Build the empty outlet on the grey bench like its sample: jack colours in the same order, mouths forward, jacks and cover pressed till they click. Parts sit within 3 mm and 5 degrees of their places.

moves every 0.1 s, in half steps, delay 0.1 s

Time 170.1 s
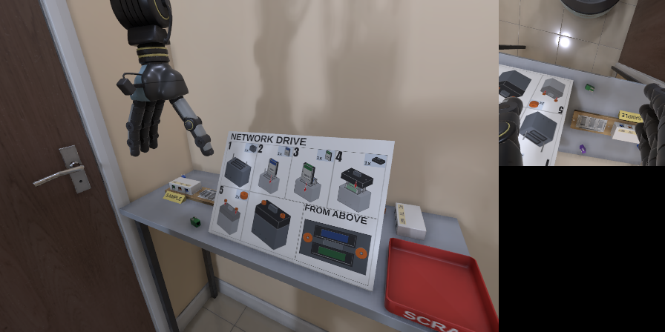C521 R453532380500600500407500536152t500408676i530590678m500590678r470590678e434384297

hold
Ri500503499r500503499
Ri500513494r500513494
Ri500520490r500520490
Ri500528482r500528482
Ri500522485r500522485
Ri500515489r500515489
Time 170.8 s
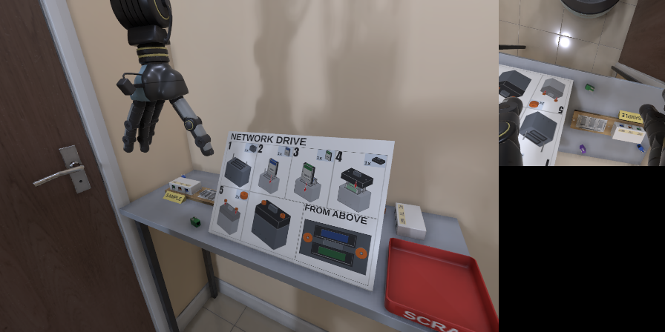C521 R453532380500600500407500536152t500407676i530617663m500590678r470617663e434384297

Ri500508494r500508494
hold
hold
R500510503500502500500t500504500m500497500
R499528508501506502500t500507500m500493500
R499548517501510502500t500510500m500490500
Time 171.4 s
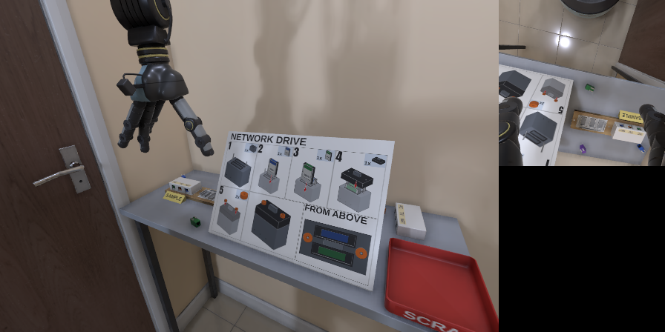C521 R453534381500600500407499538152t500411676i530624658m500587679r470624658e435386299

R499564520501514502500t500511500m500489500
R497572524501516502500t500510499m500489499
R498570523501516502500t500508499m500489499
R497566521504514502500t500507499m500490499
R497562518504512502500t500506500m500490500
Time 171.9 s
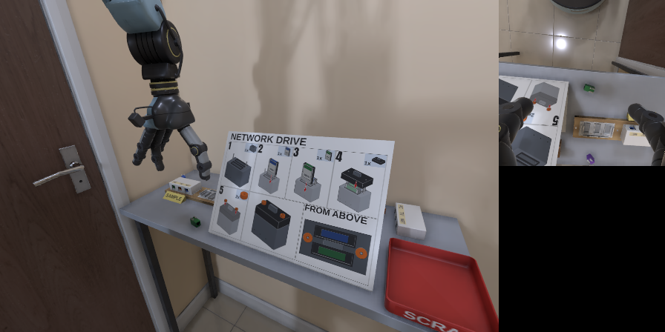C521 R452553387498600501414497551121t500425676i530624658m500569678r470624658e441396312

R497558518503512500500t500507500m500489500
R497556518501512502500t500508500m500488500
R497552515501512502500t500508500m500488500
R499548514503510500500t500509500m500488500
R499544514503510500500t500509500m500488500
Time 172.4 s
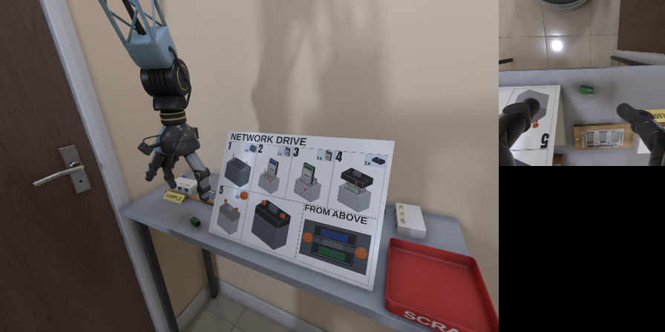C521 R452567391497600503420496559098t500433676i530624658m500555678r470624658e443405323

R499542514501510502500t500509500m500488500
R499540511501508502500t500509500m500489500
R499536511501506502500t500509500m500495500
R498530510501506502500t500509500m500496500
R499528508503506500500t500510500
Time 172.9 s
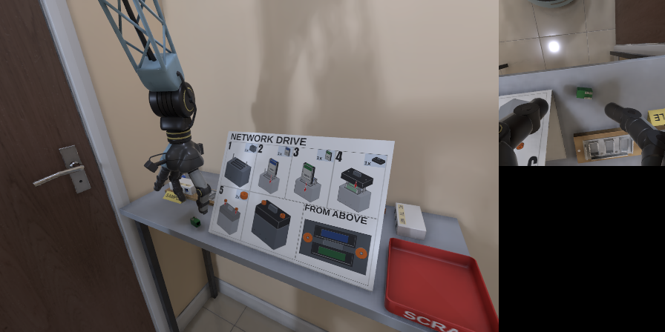C521 R451578395495600504425494566071t500446676i530624658m500540678r470624658e446413330

R500526506503506500500t500511500
R500520506500504500500t500502500
R500516506500504500500t500507499i500499501m500486498r500499501
R498514504t500502500i500501499m500499500r500501499
R500510503501502502500t500505500
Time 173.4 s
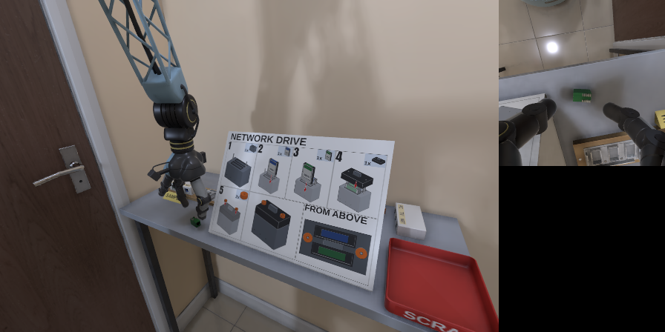C521 R451584397495600504428494569055t500455676i530623658m500534677r470623658e446417333

Rt500504500
Ri500502498r500502498
hold
Rt500501500i500502498r500502498
R498510501t500503500m500497500
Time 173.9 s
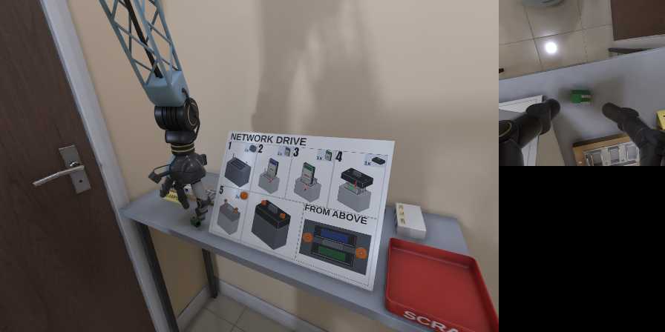C521 R451585397495600505428493569055t500459676i530623659m500538678r470623659e447417333

R495528504499500498500t500507500i500502498m500493500r500502498
R497540505t500510500m500490500
R498540501t500512500m500489500
R500528497t500512500m500489500
R500514497t500501500m500499500
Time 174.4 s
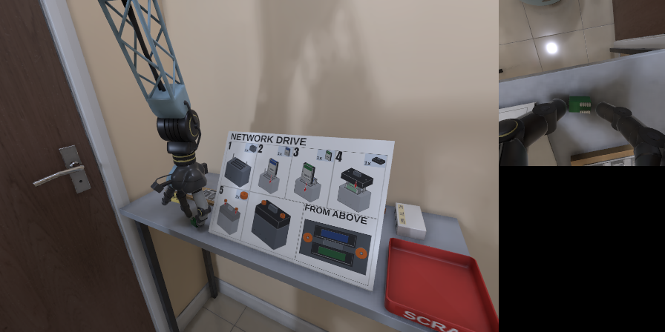C521 R451594397495600504428494569029t500472676i530622659m500525678r470622659e447424338

Rt500507498i500501499m500490497r500501499
Rt500514495i500498502m500478492r500498502
Rt500523491i500494505m500466485r500494505
Rt500522492i500492506r500492506
R500488503500510500500i500491506r500491506
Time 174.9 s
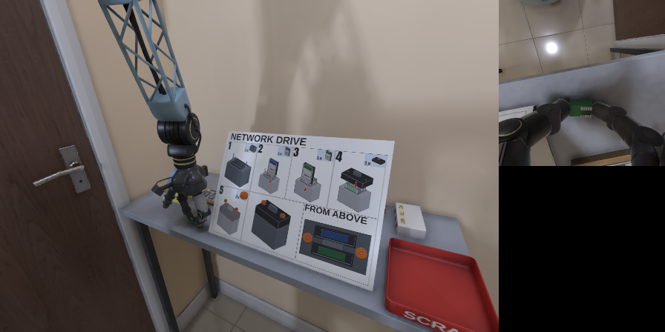C521 R451594398495600504429494570024t500474675i530613666m500521677r470613666e447424338

R502472506500524500500t500522492i500494504r500494504
R510462523499542498500i500498501r500498501
R519462550499560498500
R523470573499568498500
R524480580499570498500
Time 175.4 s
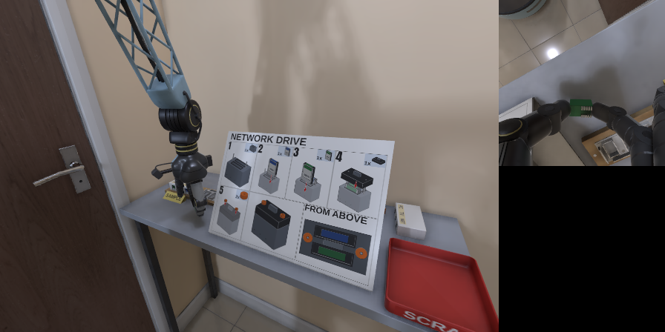C521 R454585408498600505465494594024t500474675i530603673m500522677r470603673e438421341

R514488583499570498500i500504497r500504497
R501490584500570500500
R488490584502570499500
R482490584503570497500
R479492571503560497500
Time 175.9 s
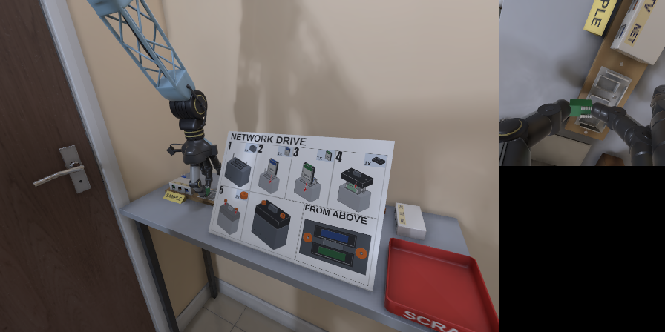C521 R453582433502600505537494593024t500474675i530602674m500522677r470601674e422430353

R483494551502544499500
R491494529502526499500
hold
R498500501
R500500500503498500500
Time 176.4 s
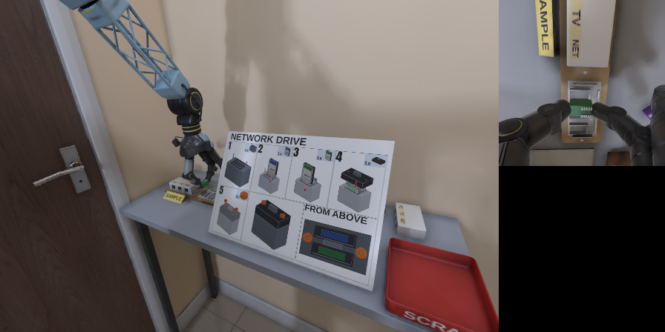C521 R451581438504600505552494585024t500474675i530601674m500522677r470601674e416434356

hold
hold
R502512499
R503530497
R502536499
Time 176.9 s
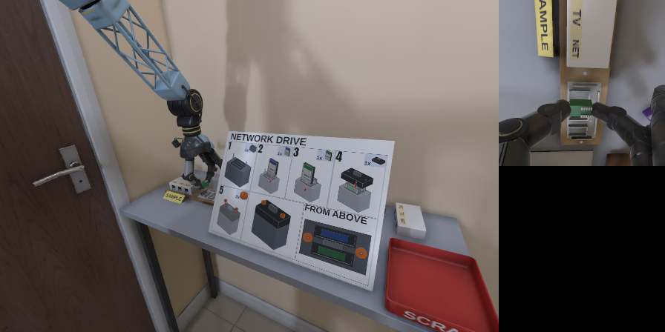C521 R451584438503600506551493586024t500474675i530601674m500522677r470601674e417435357

R500526500
R500514500
R502510499
R502510499
R502512499
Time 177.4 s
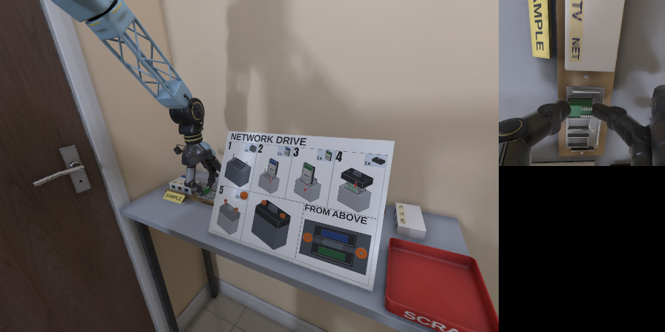C521 R451589438503600506551493586024t500474675i530601674m500522677r470601674e417438358

R502516499
R502520499
R502524499
R502526499
R502522499
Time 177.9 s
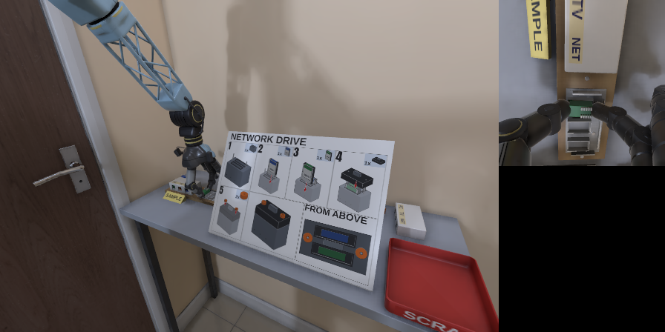C521 R451590438503600506551493586024t500474675i530601674m500522676r470601674e418440359

hold
R502512499
R502502499
R502498499
hold
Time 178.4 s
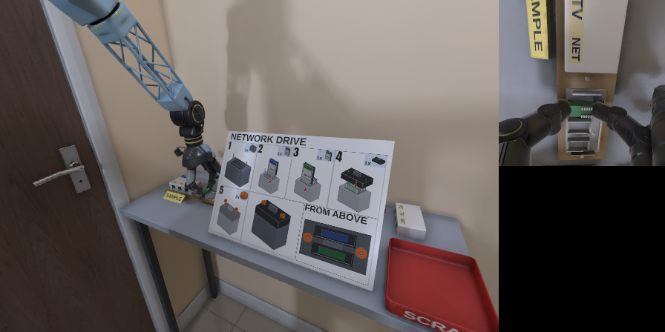C521 R451590438503600506551493586024t500474675i530601674m500522677r470601674e418439359

hold
Rt500515495i500505497m500477491r500505497
R500502497t500504499i500502499m500493498r500502499
Rt500499500i500501500m500500501r500501500
R500500500i500499500m500501500r500499500
R500480500t500499500
R495458504t500499500i500498501m500500499r500498501
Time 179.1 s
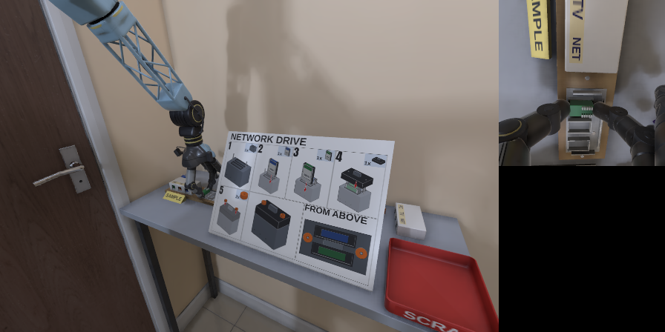C521 R451589438503600506551493586029t500472675i530601674m500524677r470601674e417438358

R478440527510508502500t500496500i500502499m500504500r500502499
R459442554518518506500t500495500i500510494m500506500r500510494
R444462570529530512500i500515490m500506501r500515490
R437484578538538517500i500517488m500504501r500517488
R439500576544542520500t500498501i500514489r500514489
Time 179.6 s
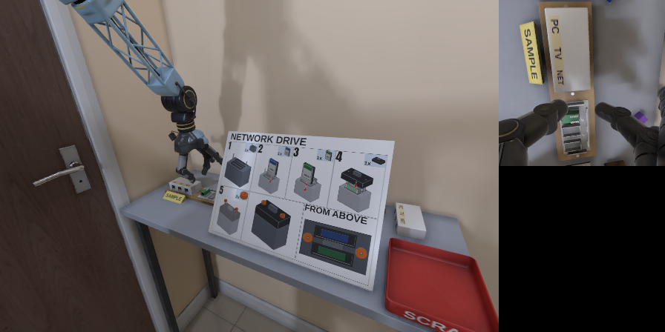C521 R441577450500598522566484573038t500468675i530611668m500529677r470611668e415431355

R440508575545542525500i500509492r500509492
R447510567541536526500i500506495m500501500r500506495
R453510559535530525500
R452514557532526525500i500503497r500503497
R448524566531524524500i500504496r500504496
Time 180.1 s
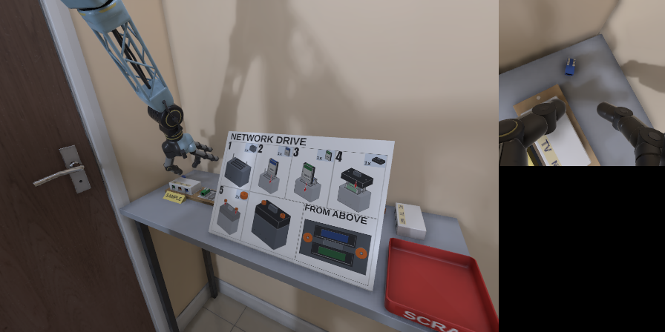C521 R425580472493581558591482537041t500466676i530622660m500531678r470622660e431437354

R451532566527520522500
R467536544517510514500i500503497r500503497
R486534520
R495520507
R498508501501500502500i500503497r500503497
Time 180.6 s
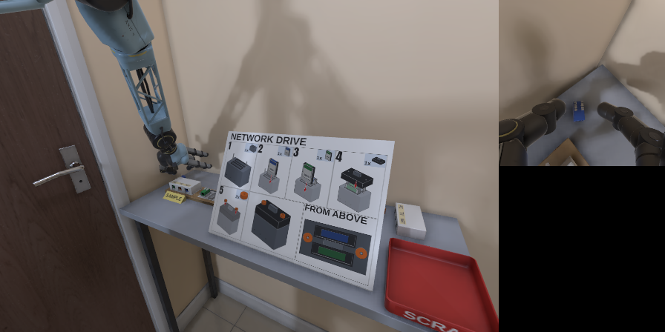C521 R417587482491573568595487527041t500466676i530619662m500531678r470619662e443454356

Ri500503497r500503497
Ri500503497r500503497
R500502500t500503500i500507494m500498500r500507494
R502510499t500507500m500494500
R503520497t500510500m500491500
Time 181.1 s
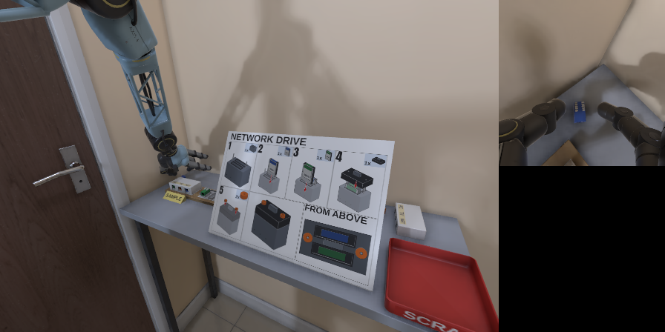C521 R417588482491573568596488527039t500467676i530619662m500530678r470619662e444455356

R504530499t500511500m500489500
R503532500t500512500m500488500
R500520500t500502499m500498499
Rt500505498i500499501m500493498r500499501
Rt500508497i500495505m500489496r500495504
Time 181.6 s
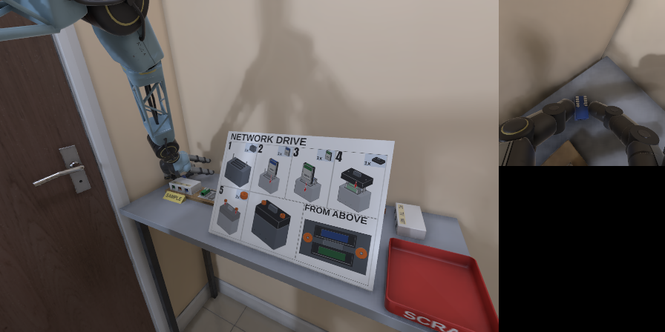C521 R418594482491573568596488527016t500479676i530624657m500519677r470624658e446460357

R499502498t500507498i500490508m500491497r500490508
Rt500504499m500496499
R499492498i500492506r500492506
R499470498i500492505r500492506
R495450485i500493505
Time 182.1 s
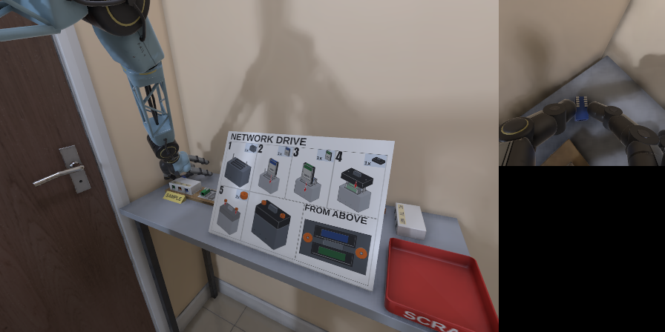C521 R417593481490573568596488527013t500481675i530614666m500517677r470614666e446458357

R485438455
R476442423i500494503m500494498r500499501
R472458403t500505499i500496502m500493498
R470478394t500506498i500496502m500492497r500499500e553462452
R475488392i500493504m500490497r500499500e556474452
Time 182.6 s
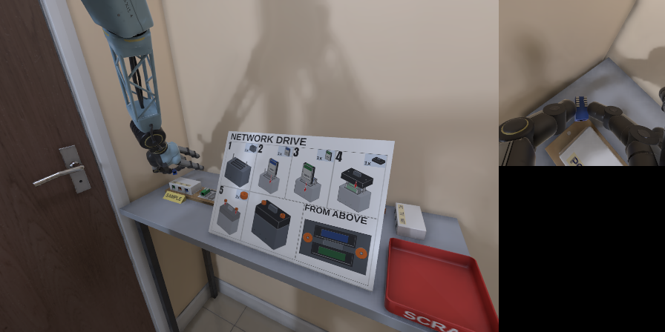C521 R412579464491573568596487526013t500481675i530605671m500517677r470610669e454442346

R486488388t500507497i500492504m500489496e552474450
R494488386t500508497m500488495r500495503e552474447
R503492387i500496502m500488495r500493504e554480446
R510502389t500509497i500497501r500492504e557492446
R512522397e557512456
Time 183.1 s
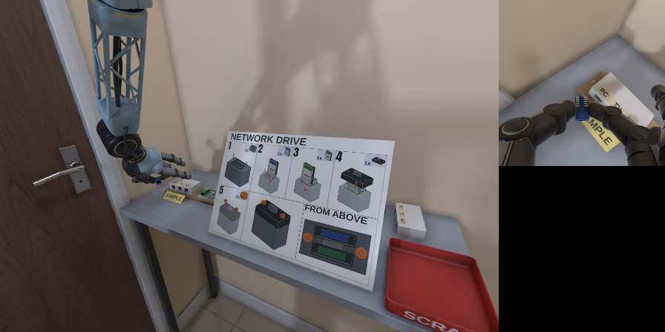C521 R410577430491573568596487526012t500481675i530596676m500516677r470602673e468437332

R513558423r500496502e555554481
R508584451501500502500r500495502e549584502
R503580476e532580512
R501554492e518554511
R499524498t500508497r500498501e504526507
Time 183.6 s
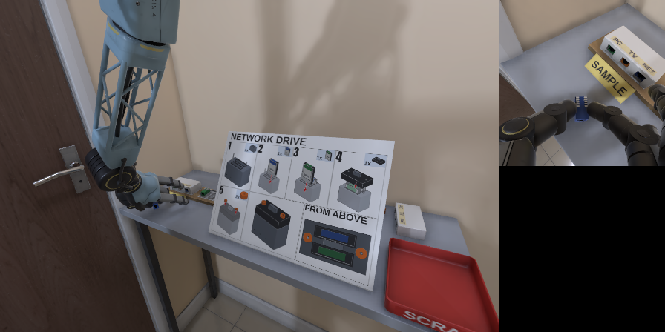C521 R412593418491572569596488526012t500481675i530595676m500516677r470596676e479453331

Rt500505499i500499500m500493498e501506502
Rt500503499i500502499m500495499r500502499
Rt500504499i500504499m500493498r500503499
R501502502t500503499i500502499m500495498r500502499
Rt500501500i500499501m500498500r500499500
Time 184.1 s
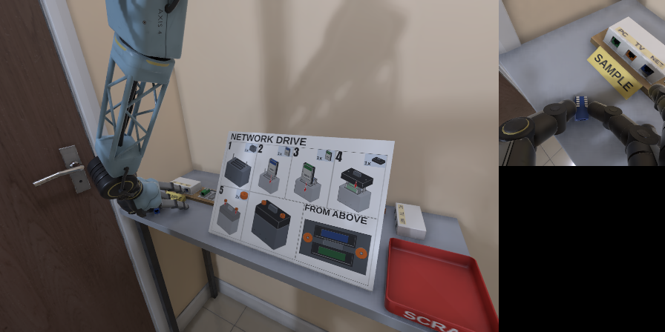C521 R412594418491572569596488526013t500481676i530598675m500517678r470597675e479454331

R500504500t500499500i500496501m500500499
Rr500498501
Rt500498500m500501499
hold
R500502500t500494500i500503499m500503500r500501500
R500498500t500489500i500513494m500508500r500511494
R500492500t500484501i500522488m500512501r500517490
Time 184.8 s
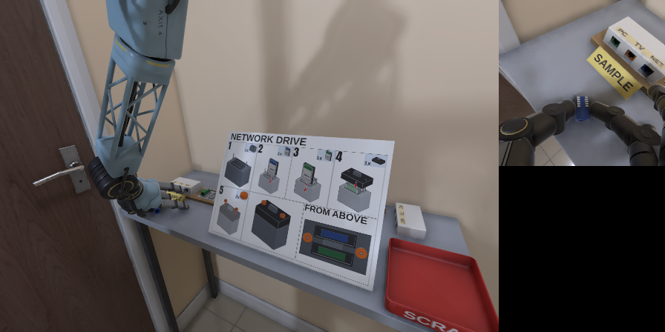C521 R412594418491572569596488526021t500477675i530597675m500521677r470598675e479454331

R500484500t500480500i500518490m500513501r500519488
R500478500497498497500t500486500i500516489m500512500r500517489
R500480500494492490500t500492500i500512491m500509500r500512492
R498484501492482481500r500509493e449442517
R498490501489474472500i500506495e430434526
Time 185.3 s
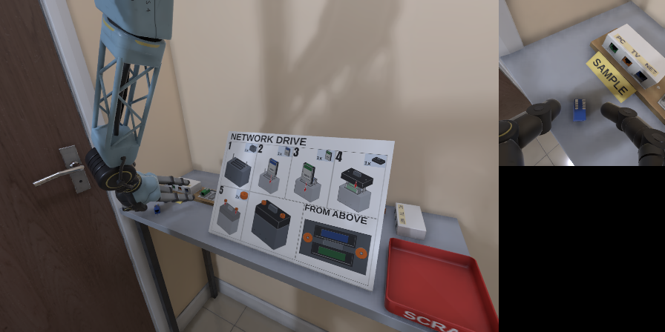C521 R412590418492575566592481533054t500460676i530622659m500537678r470622660e472444333

R498492501485468468500e401422535
R498492501484466466500e387420537
R500492503483468468500r500502498e383428532
R501492502484470469500e380438529
R500492503484470472500r500502498e380446526
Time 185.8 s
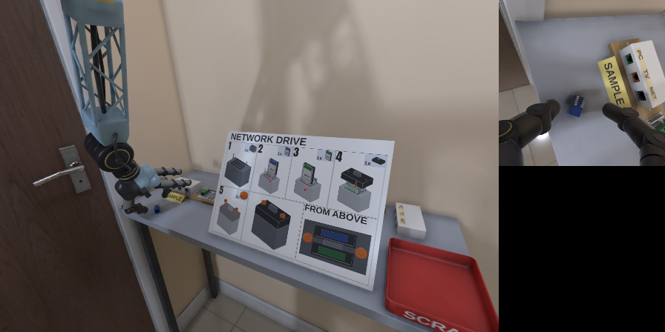C521 R412588418497584553569463562055t500459676i530625657m500538678r470623659e446426341

R497492503483470475500r500503497e383454524
R498496501485470476500e382464522
R501496502485470476500
R500494503483468477500
R500494503482466476500
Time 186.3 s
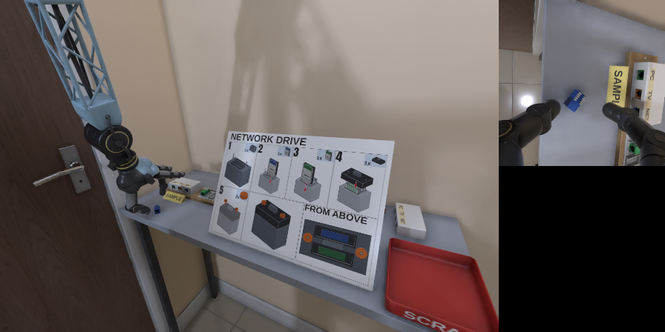C521 R412587419502592540535462586055t500459676i530625657m500538678r470622659e418417346

R500494503480464477500
R497494503479460476500
R500494503476456476500
R500496506473450475500e407514511
R498500507471446475500
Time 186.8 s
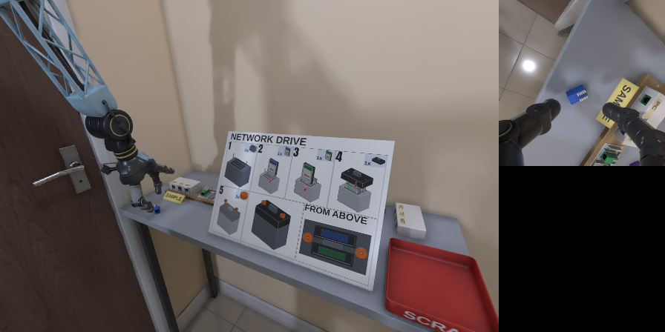C521 R412585419508597524493476597055t500459676i530625657m500538678r470622659e391417348

R501504507475452480500
R498508507480466486500
R500508503488482492500
hold
hold
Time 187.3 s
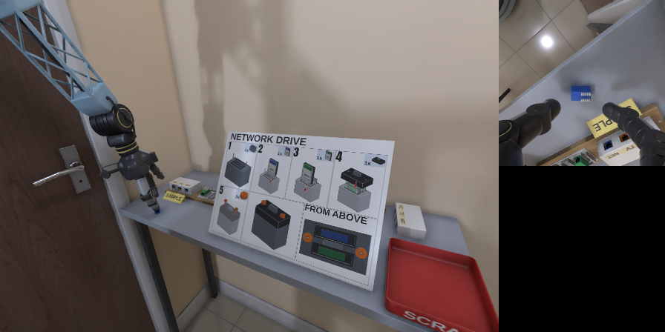C521 R412587420514598513465493593055t500459676i530625657m500538678r470622659e383422351

R500502500
hold
hold
R497508500t500502500m500498500r500502498
R494520500500498503500t500505500m500495500
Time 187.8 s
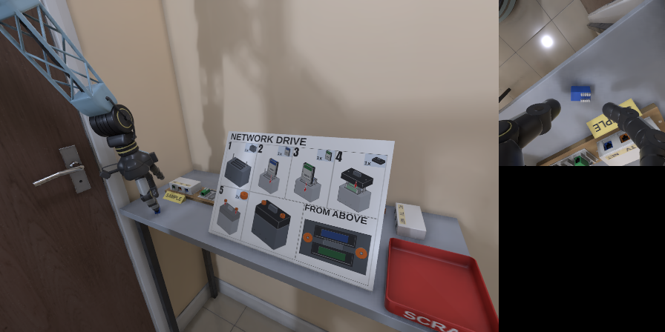C521 R411588420514598513465493593054t500460676i530625657m500538678r470622660e382423352

R494530500t500509500m500491500
R500532500500500500500t500511500m500489500r500503497
R500522500t500512500m500488500
R500510500t500508500m500493500
Rt500506499i500498502m500492498r500502498
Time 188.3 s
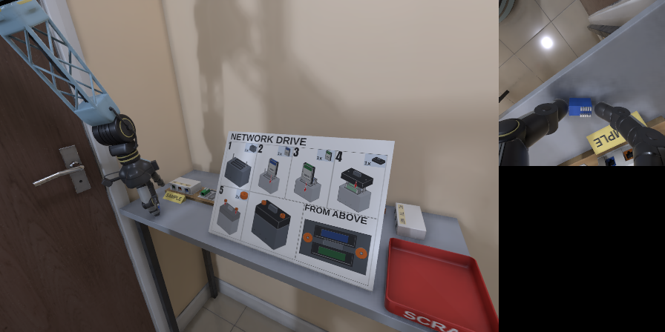C521 R411594420514598512465493593029t500473676i530625657m500525678r470621660e383427355

Rt500513496i500494505m500480493r500499500
Rt500520492i500493506m500468486r500496503
R500496500t500516494i500493506m500476490r500493505
R503476497t500510497i500492506m500486495r500493505
R511456498t500509497i500492506m500488496
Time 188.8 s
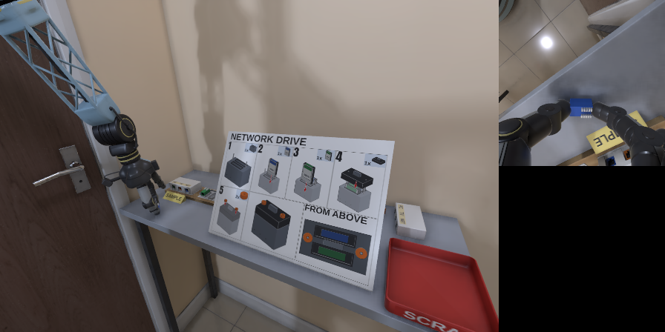C521 R411590420514598513465493593025t500474675i530615665m500522677r470607671e383426354

R543448495i500492506m500487496
R577452492i500492505r500502499
R598468492498504501500t500510497i500493504m500485495
R605484494498514501500i500497502
R603496503498534501500t500509497i500495503m500486495r500501499
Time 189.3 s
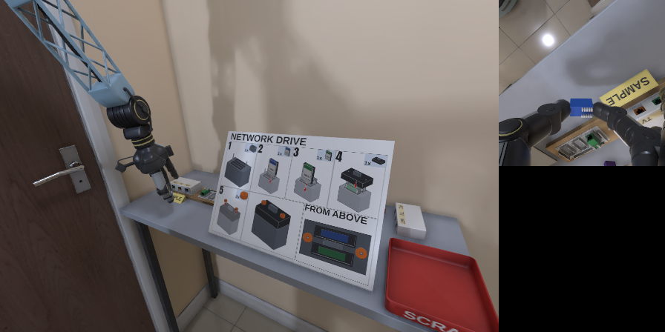C521 R434581419514598511473493596025t500474675i530606671m500523677r470608670e397419349

R600498512500554503500i500495503
R592498521498566501500t500510497i500497501m500485495
R587496528500568500500t500512496i500499500m500481493r500497502
R584500533500568497500t500514495i500498501m500478491r500496502
R584504536499564496500t500517494i500496502m500475490
